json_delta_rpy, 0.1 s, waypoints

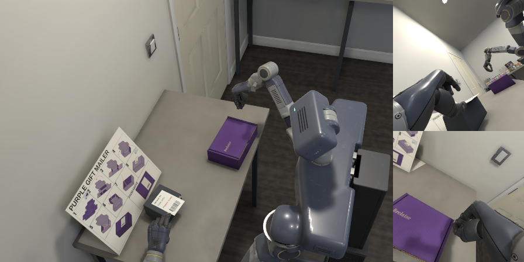R 427 -483 1040, 2 14 -99, 99 -11 0, 0, tips 14 39 124, 21 48 125, 4 50 125, -13 51 122, -27 53 109. L 531 121 972, 12 -91 -39, -5 39 -92, 17, tips 14 -24 124, 15 -69 125, 6 -44 75, -10 -40 66, -21 -39 60. Base. Camera 21 813 2377, 30 -61 -74, -93 -34 -9

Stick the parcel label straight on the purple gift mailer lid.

{"right": {"position": {"x": 0.0, "y": 0.1, "z": -0.1}, "thumb": {"thumb_x": 1.1, "thumb_y": 4.2, "thumb_z": -1.0}, "index": {"index_x": 0.0, "index_y": 0.1, "index_z": -0.1}, "middle": {"middle_x": 0.0, "middle_y": -0.7, "middle_z": -0.1}, "ring": {"ring_x": 0.0, "ring_y": 0.7, "ring_z": 0.0}, "little": {"little_x": 0.0, "little_y": 0.2, "little_z": 0.0}}, "left": {"position": {"x": 3.8, "y": -31.2, "z": -13.0}, "rotation": {"roll": 0.1, "pitch": 0.1, "yaw": 0.4}, "thumb": {"thumb_x": -0.1, "thumb_y": 0.2, "thumb_z": 0.1}, "index": {"index_x": -0.2, "index_y": -0.5, "index_z": -0.1}, "middle": {"middle_x": -0.1, "middle_y": 0.0, "middle_z": 0.0}, "little": {"little_x": -0.3, "little_y": 0.2, "little_z": -0.3}}, "base": {"forward": -0.2, "left": 0.4, "turn_left": 0.0}}
